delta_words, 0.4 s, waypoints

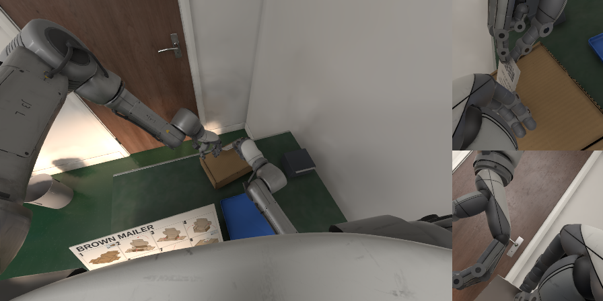R 41 648 433, -35 70 62, -35 -72 60, 0, tips 18 45 133, 18 56 135, 7 49 67, -11 47 60. L -73 684 409, -17 97 -20, -85 -24 -47, 38, tips 14 -24 134, 25 -78 135, 7 -78 135, -11 -78 131. Base. Head -9 57. Camera 832, 0 84 54, 100 0 0

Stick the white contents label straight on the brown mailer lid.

R right 10 down 51 near 18 tipaway 0t499513495i503486494m500500500r500499500 L right 1 tipaway 0 close 1t500500500i500500500m500500500r500501500 B500500500 E499500
